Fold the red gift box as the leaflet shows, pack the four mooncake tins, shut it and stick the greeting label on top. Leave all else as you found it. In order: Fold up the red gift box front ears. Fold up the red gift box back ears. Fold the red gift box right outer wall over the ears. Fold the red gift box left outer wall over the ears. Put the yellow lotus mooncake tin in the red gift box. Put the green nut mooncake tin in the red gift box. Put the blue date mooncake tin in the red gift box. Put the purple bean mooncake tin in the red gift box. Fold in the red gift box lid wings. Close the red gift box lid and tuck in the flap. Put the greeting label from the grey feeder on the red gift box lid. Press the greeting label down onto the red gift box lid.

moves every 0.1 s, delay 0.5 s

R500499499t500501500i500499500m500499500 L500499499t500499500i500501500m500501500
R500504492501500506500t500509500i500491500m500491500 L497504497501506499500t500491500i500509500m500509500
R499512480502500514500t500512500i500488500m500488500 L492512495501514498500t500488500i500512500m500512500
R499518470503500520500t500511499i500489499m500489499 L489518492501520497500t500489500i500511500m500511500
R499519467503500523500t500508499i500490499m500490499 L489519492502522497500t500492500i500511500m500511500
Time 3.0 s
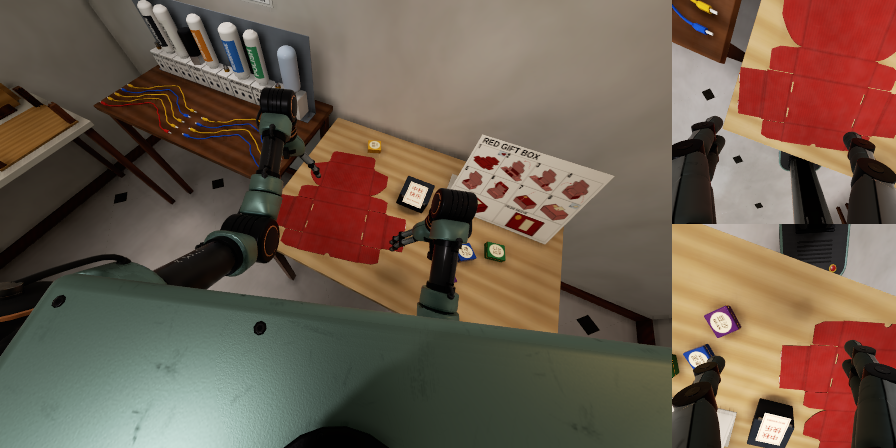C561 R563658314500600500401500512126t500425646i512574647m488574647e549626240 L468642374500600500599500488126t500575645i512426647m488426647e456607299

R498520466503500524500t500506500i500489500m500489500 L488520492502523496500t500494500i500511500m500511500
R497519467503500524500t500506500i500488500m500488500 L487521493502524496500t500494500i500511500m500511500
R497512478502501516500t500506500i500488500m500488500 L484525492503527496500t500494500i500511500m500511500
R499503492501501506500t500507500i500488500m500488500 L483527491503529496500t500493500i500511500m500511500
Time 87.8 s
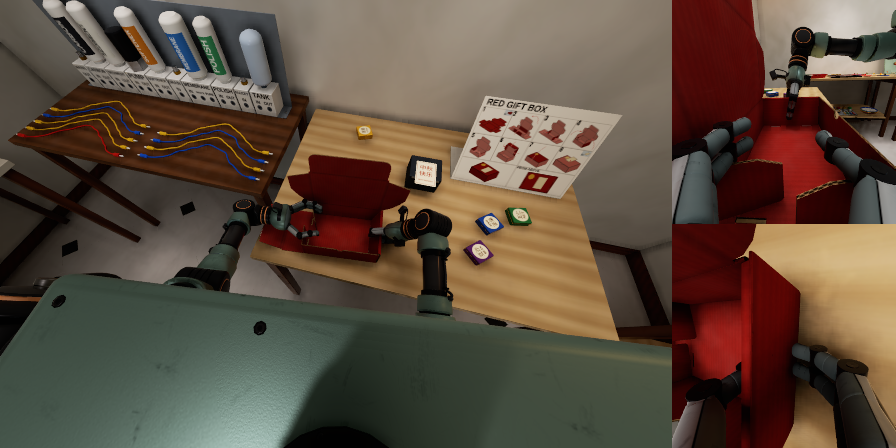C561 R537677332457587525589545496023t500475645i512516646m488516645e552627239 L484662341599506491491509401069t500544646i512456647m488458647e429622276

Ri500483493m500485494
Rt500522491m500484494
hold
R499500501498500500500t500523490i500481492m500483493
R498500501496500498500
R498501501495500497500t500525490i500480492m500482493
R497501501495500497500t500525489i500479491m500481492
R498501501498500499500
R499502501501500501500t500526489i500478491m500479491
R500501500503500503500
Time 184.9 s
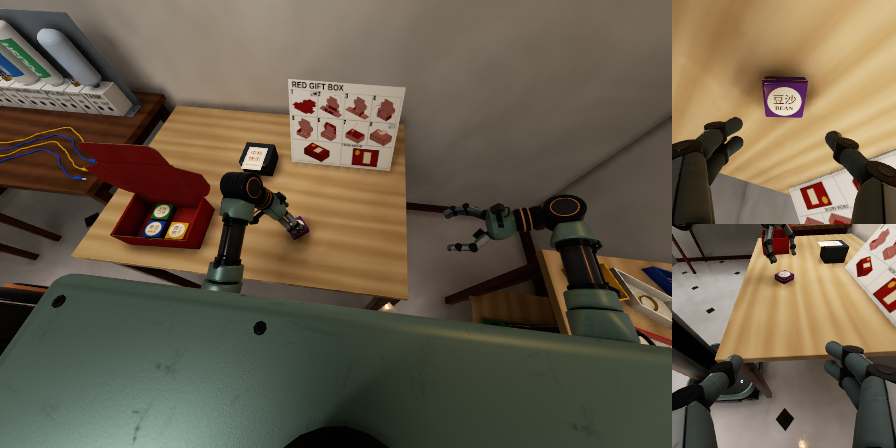C561 R585645323420559512514499599090t500446646i512553647m488553647e613607238 L465659342532593519448500586091t500555645i512447647m488447647e434627255

L500530497500498500500i500505500m500505500
L499528498i500505500m500505500
L499523499t500499500i500505500m500505500
L499513499t500497500i500505500m500505500
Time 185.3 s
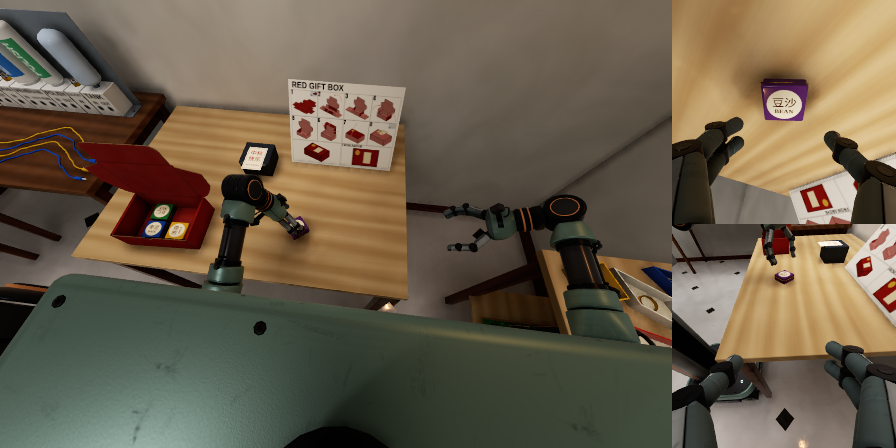C561 R585645323420559512514499599090t500446646i512553647m488553647e613607238 L465664342532593519448500585083t500550646i512450647m488450647e435627254

Lt500496500i500505500m500505500
L499499499501499500500t500496500i500505500m500505500
Lt500497500i500505500m500505500
Lt500495500i500505500m500505500
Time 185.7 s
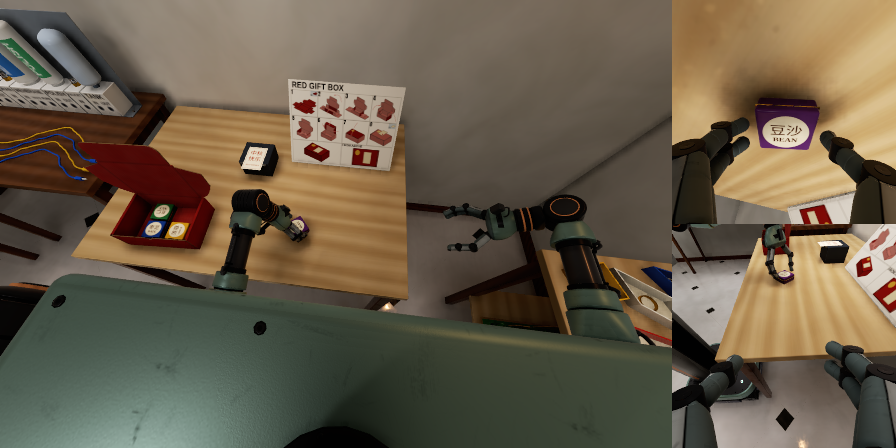C561 R585645323420559512514499599090t500446646i512553647m488553647e613607238 L465675341531593519446501584077t500549646i512455647m488455647e436627252

Lt500495500i500505500m500505500
Lt500499500i500501500m500501500
Lt500494499i500504499m500504499
L500500499t500488499i500509499m500509499
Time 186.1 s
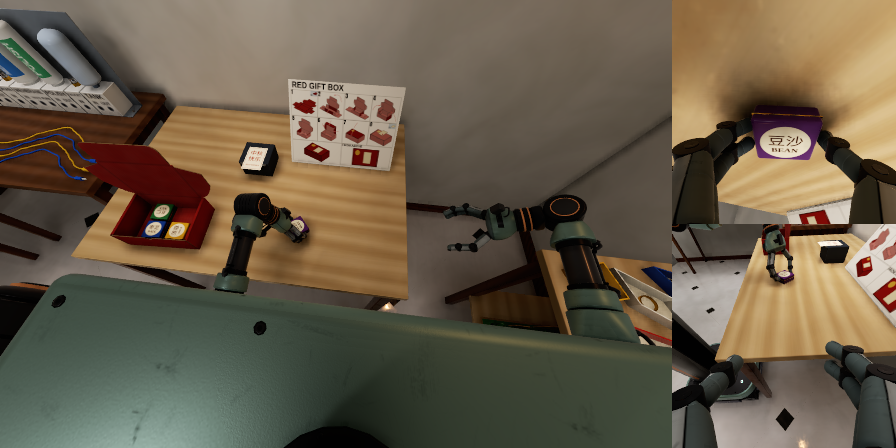C561 R585645323420559512514499599090t500446646i512553647m488553647e613607238 L465677341531593520446500584066t500544645i512461647m488461647e436627251

Lt500483498i500512498m500512498
Li500512498
Lt500483497i500514498m500513498
L499497499
L499481500
L498464500
L494457499500499500500
L487460497499498500500
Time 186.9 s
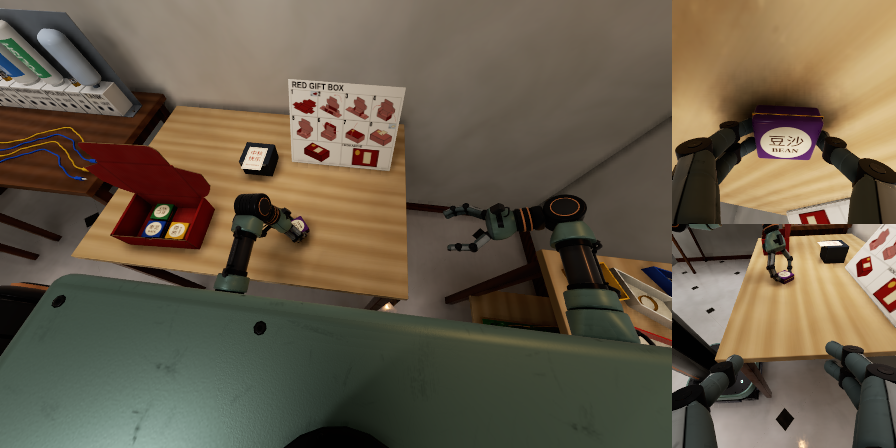C561 R585645323420559512514499599090t500446646i512553647m488553647e613607238 L465678341531593520446500584061t500541645i512464646m488463646e436627251

L472469496498496500500
L457478495497493500500
L447484494497491500500
L445487493497490500500
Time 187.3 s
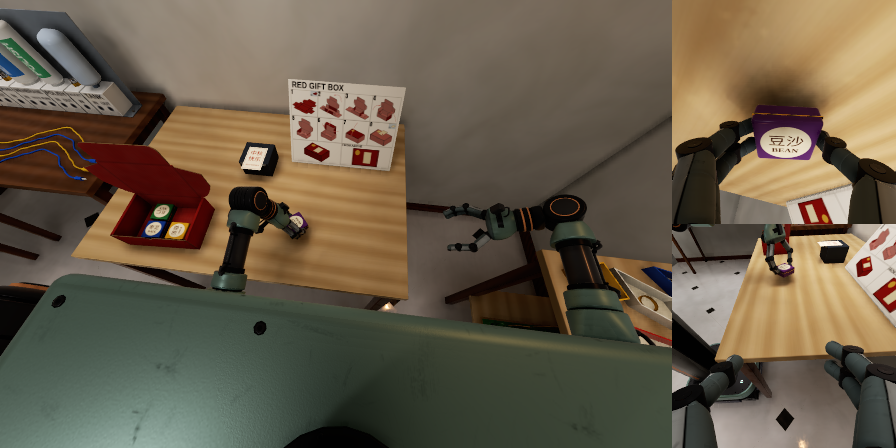C561 R585645323420559512514499599090t500446646i512553647m488553647e613607238 L464666341531593521445500584061t500541645i512464647m488463646e434627252

L446488493497489500500
L450489493497489500500
L453489494498490500500
L459491495499491501500
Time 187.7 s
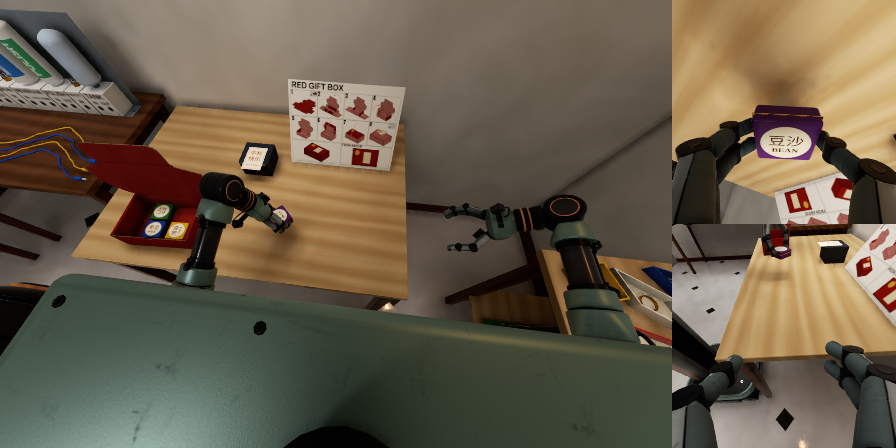C561 R585646323420559512514499599090t500446646i512553647m488553647e613607238 L451656340529594520439502579061t500541645i512464647m488463646e419624254

L462492496499491501500
L460494500499490500500
L454497509499488500500
L447500516500485501500
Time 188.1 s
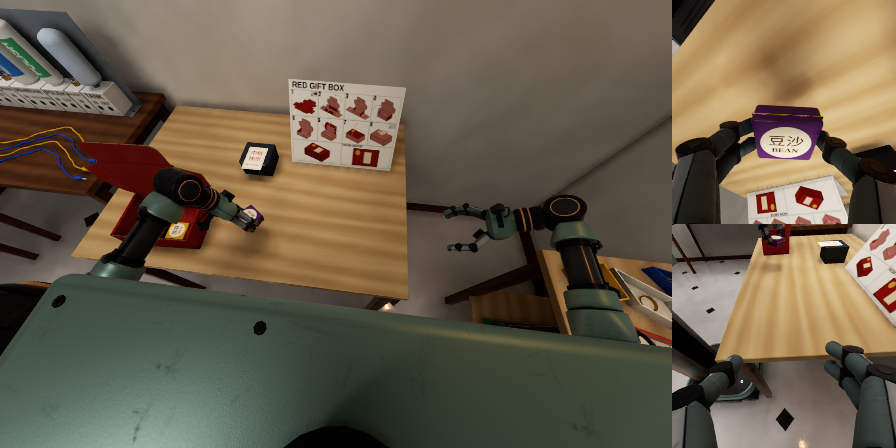C561 R585645323420559512514499599090t500446646i512553647m488553647e614607238 L427651337525595520426506567061t500541645i512464647m488463646e381599252

L443502519501483502500
L444502519502483502500
L444502519503483502500
L445502519504483502500
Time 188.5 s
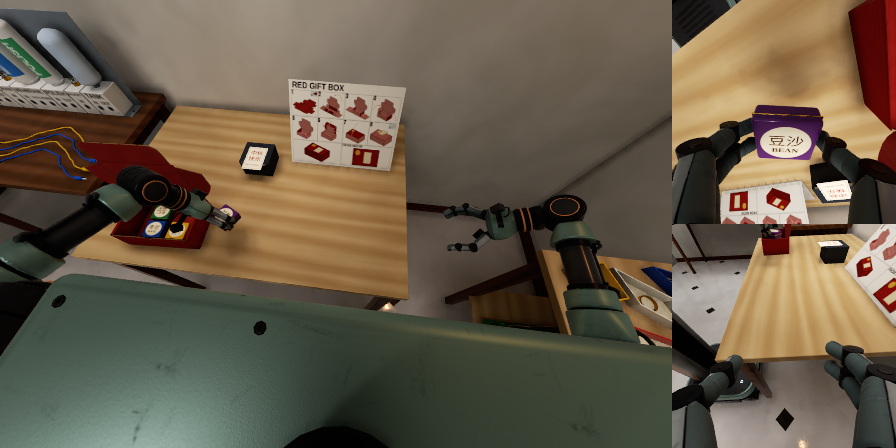C561 R585645323420559512514499599090t500446646i512553647m488553647e614607238 L412649337522595522418506557061t500541645i512464647m488463646e368577253

L447504518505483502500
L453507515505485502500
L466513511503489501500
L479519507502493501500
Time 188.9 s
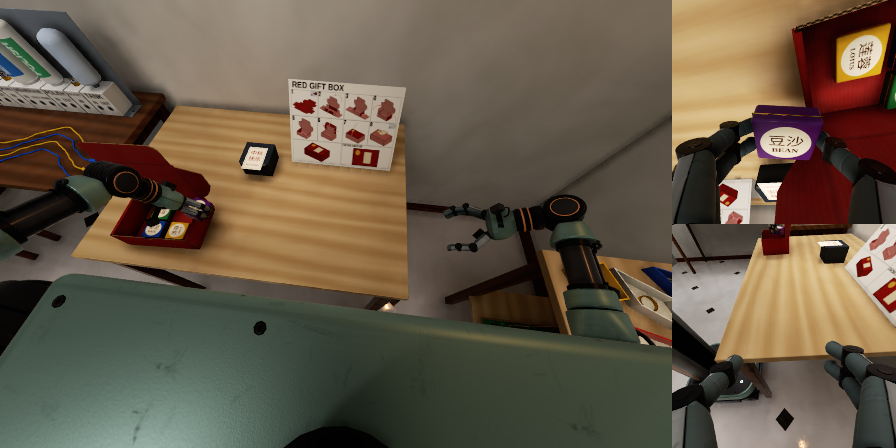C561 R585645323420559512514499599090t500446646i512553647m488553647e614607238 L385651347513595529405504532061t500541645i512464647m488463646e364566257

L493525502
L500528499
L502530499
L501530499
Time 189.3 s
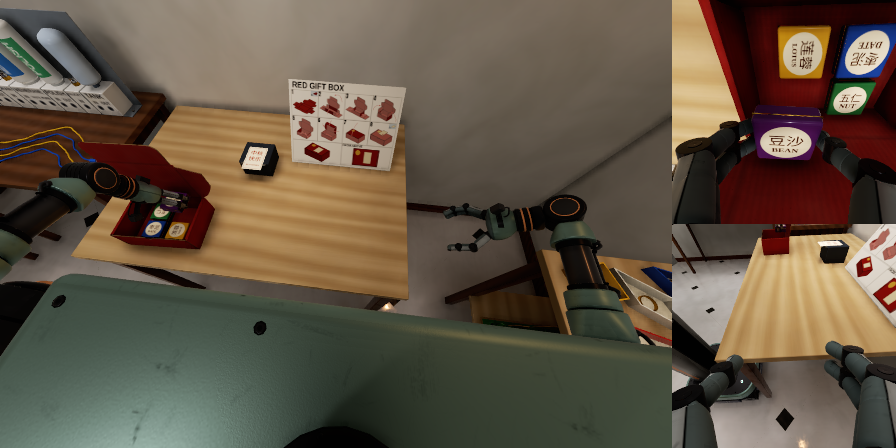C561 R585645323420559512514499599090t500446646i512553647m488553647e614607238 L365654354505593536401501511061t500541645i512464647m488463646e368577257

L500530499
L501525499
L501512499
hold
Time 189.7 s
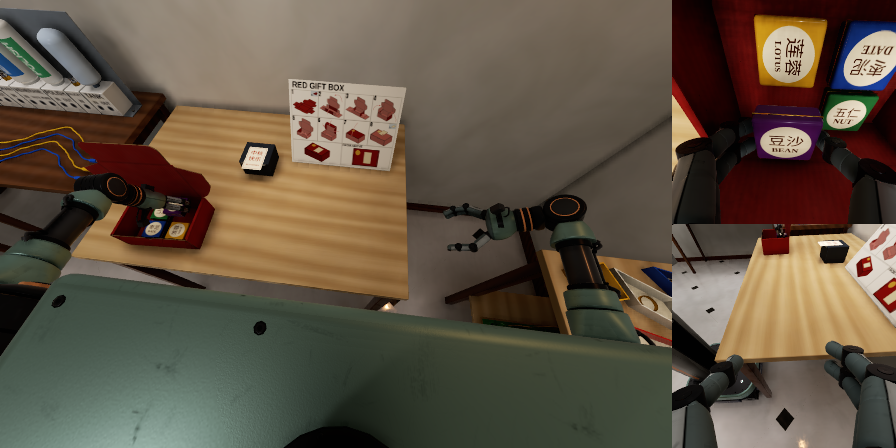C561 R585645323420559512514499599090t500446646i512553647m488553647e614607238 L363667355504593537400500509061t500541645i512464647m488463646e375590258

hold
hold
R488487511501503507500t500508500i500494500m500494500 L500499499t500490499i500508499m500508499
R477474523503505514500t500514500i500489500m500489500 L500498499t500498500i500501500m500501500
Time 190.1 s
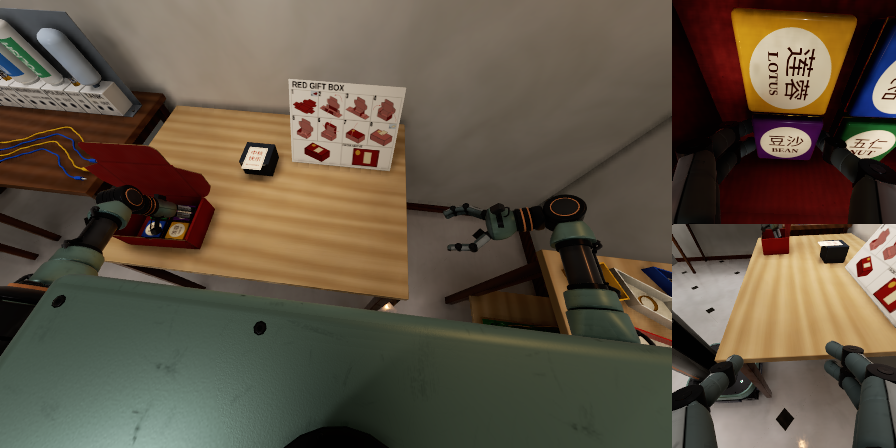C561 R585645323420559512514499599090t500446646i512553647m488553647e614607238 L363677355504593537400500509061t500541645i512464647m488463646e380597260

R473469529504506516500t500512500i500489500m500489500 L500494500t500501500i500499500m500499500
R472469529504507517500i500489500m500489500 L500488500t500502500i500498500m500497500
R472470528503507517500i500488500m500488500 L500473499t500503500i500497500m500497500
R472469528504507517500t500503500i500488500m500488500 L500459498t500506500i500492500m500493500
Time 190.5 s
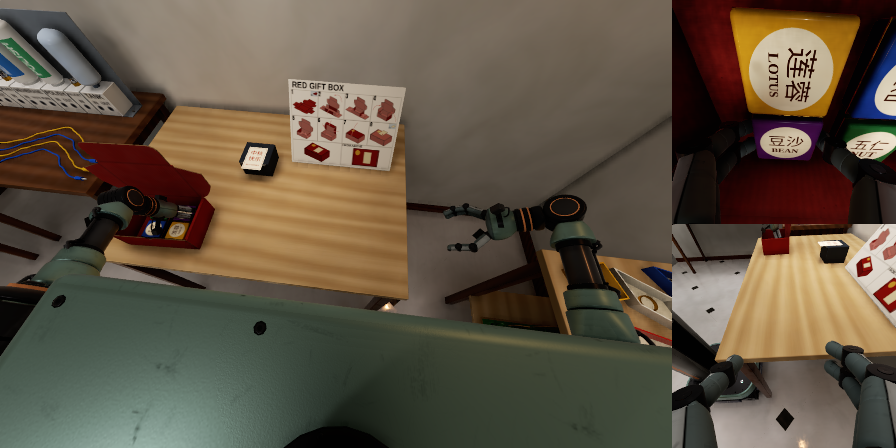C561 R583643325418556513515499599087t500448646i512552647m488552647e613607239 L363677355503593537400500509061t500541645i512463647m488463646e380597261

R472469527504507517500t500509500i500488500m500488500 L501454498t500504500i500492500m500492500
R472469527504507517500t500512500i500494500m500494500 L506457498500499499500m500494500
R472469528503507517500t500504500i500499500m500499500 L518464497499497496500
R474472527503506516500t500509498i500491498m500491498 L532472494499495494500
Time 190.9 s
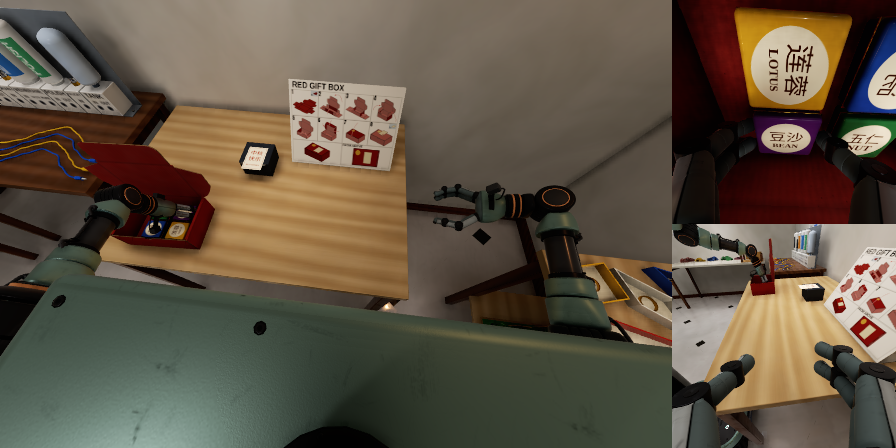C561 R571630337409534524525499597061t500459646i512538647m488538647e607611245 L363671355503593537400500509066t500544645i512461647m488461647e378593259

R484482517502504510500t500504500i500498500m500498500 L545480492498493491500
Rt500510498i500493499m500493499 L553485490496491488500
Rt500500501i500502500m500502500 L554487489495487484500
Ri500502500 L552488489493485480500
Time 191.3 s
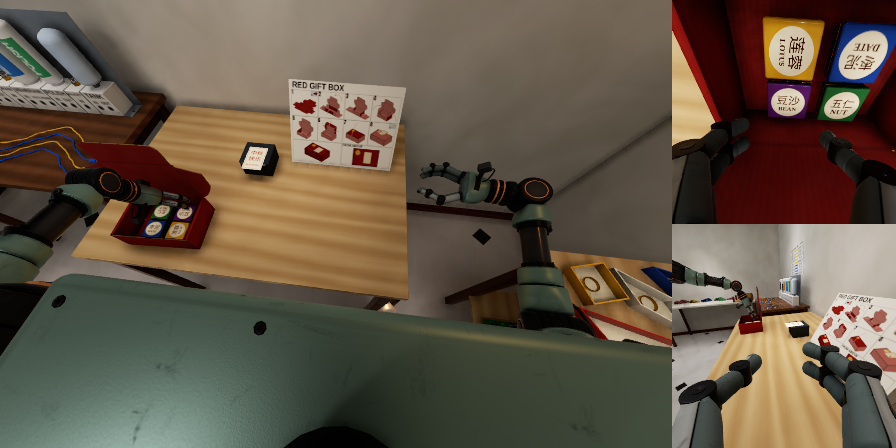C561 R559617350407509534535501594042t500469646i512528647m488528647e597616252 L366654355504593537400502507077t500548645i512454647m488454647e368577257

Rt500497501 L548489490491483478500
L544490492490482476500
L541491492489482476500
L536492493488483476500
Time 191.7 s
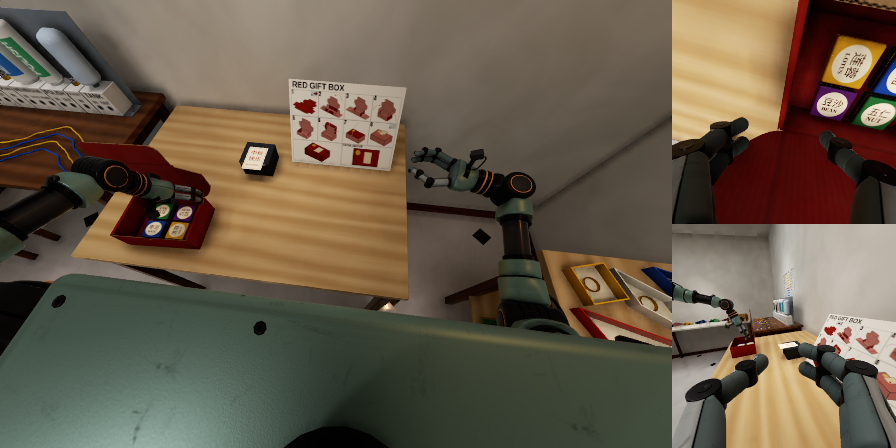C561 R554612355407500538538503593030t500476645i512523646m488523646e593617255 L387647351515593533402519492077t500548645i512453647m488453647e365567257

L533493493487484476500
L530494493486485476500
L529494494485485476500
R500499499 L527495495485487477500
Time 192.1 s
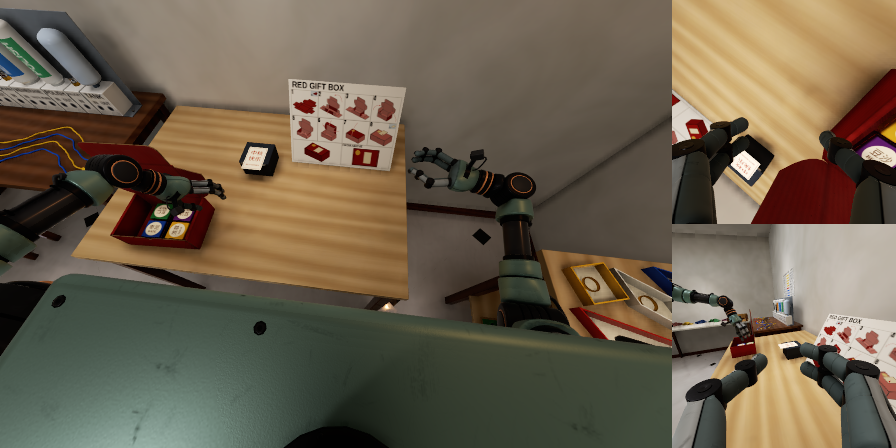C561 R554612355407501538538503593035t500473646i512525646m488526646e593617255 L407644347538589527419546463077t500548645i512453647m488453647e366572257

L527495495484488476500
L526495494483489476500
L525495494482491476500
L523496495481493477500
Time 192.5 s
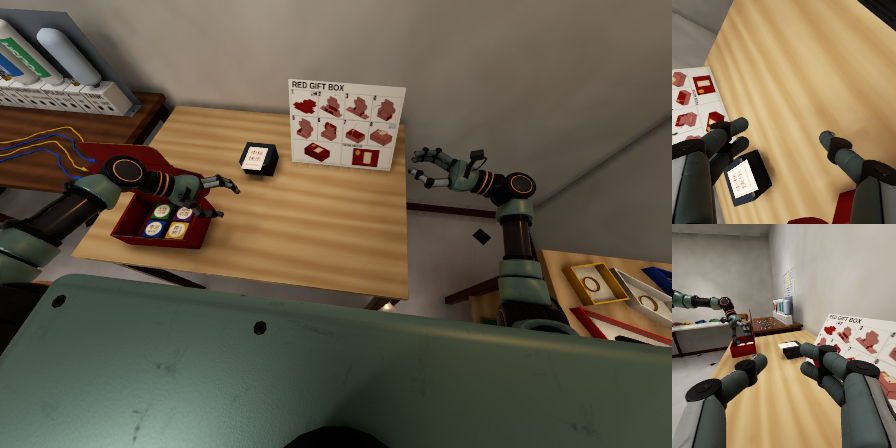C561 R554612355407501538538503593035t500473646i512526646m488526646e593617255 L421641345562576521450558436077t500548645i512453647m488453647e370581256

L523496496480494476500
L523497495480495476500
L523497495480495476500
L524497495480495476500
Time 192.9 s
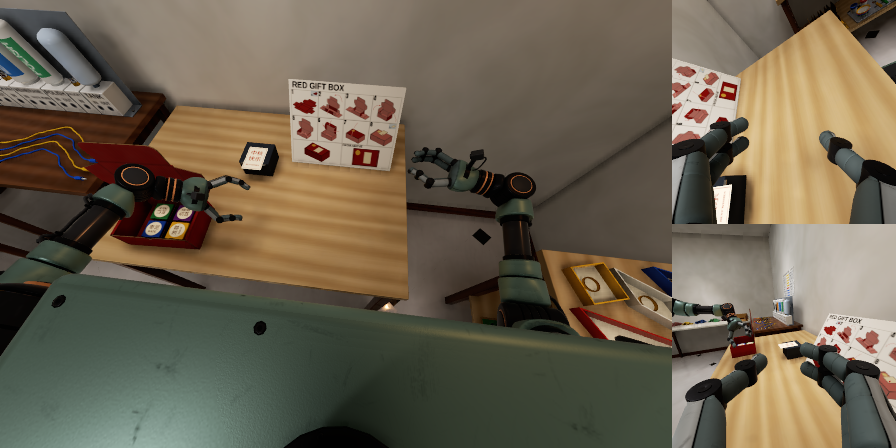C561 R554612355407501538538503593035t500473646i512526646m488526646e593617255 L432639343582555516482551416077t500548645i512453647m488453647e376593255

L524497494480495476500
L522497495481495477500
L513498496489497486500
hold
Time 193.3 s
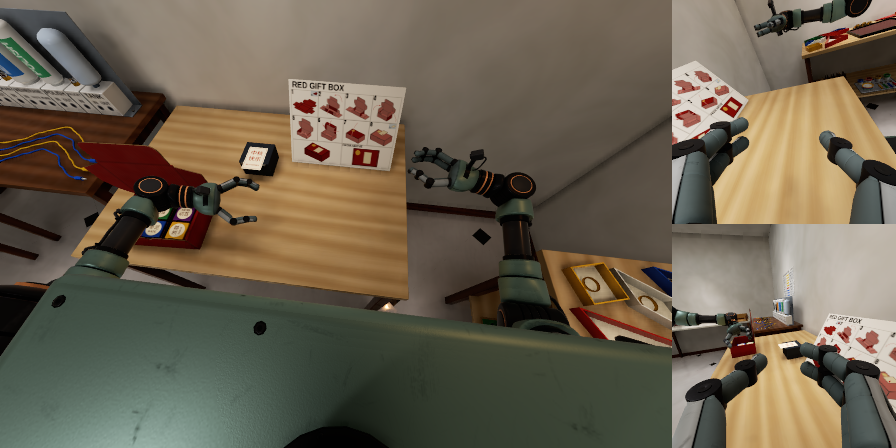C561 R554612355407501538538503593035t500473646i512526646m488526646e593617255 L442637341596527511504526403077t500548645i512453647m488453647e387605257

L500499499
L499499499500500500500
L500499499
hold
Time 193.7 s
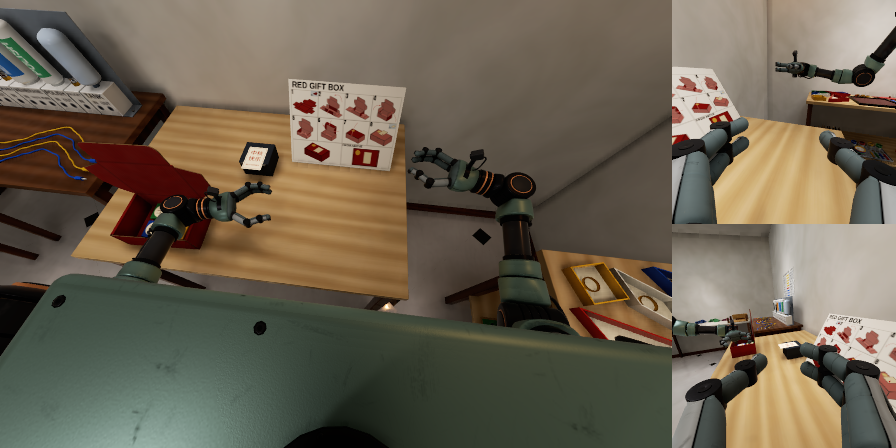C561 R554612355407500538538503593035t500473646i512526646m488526646e593617255 L451635340599500514514498401077t500548645i512453647m488453647e396612255

hold
L501499499
hold
L501499499
hold
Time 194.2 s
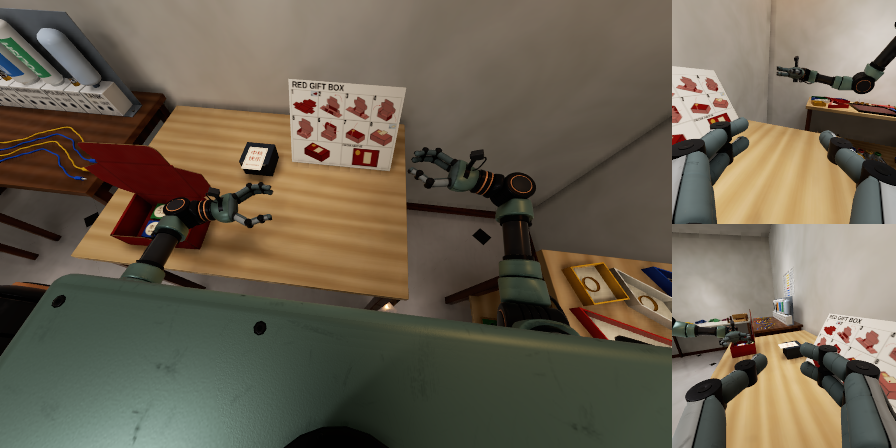C561 R554612355407501538538503593035t500473646i512526646m488526646e593617255 L451635340599499514514497401077t500548645i512453647m488453647e396613255

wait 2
B500502500
B500506500
B499513500
B499521501
L497500499500500500500 B498528501
B498534501
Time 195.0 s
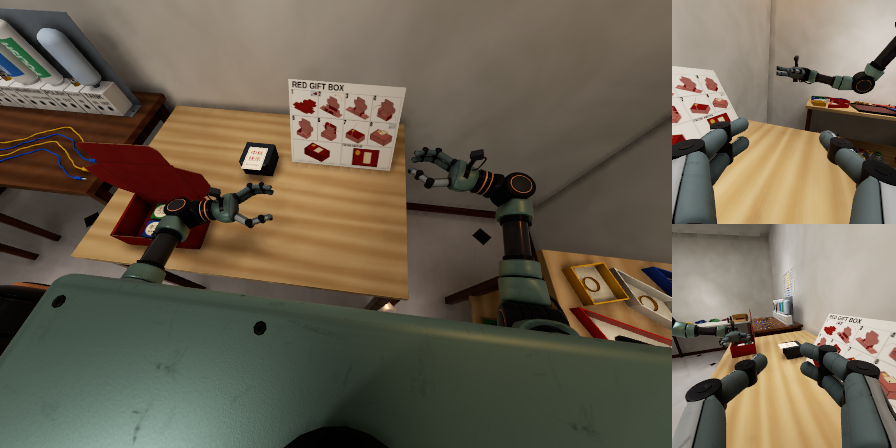C561 R554612355407500538538503593035t500473646i512526646m488526646e593617255 L451635340599499514514497401077t500548645i512453647m488453647e396613255

B498540501
B498547502
B497552502
B497556502
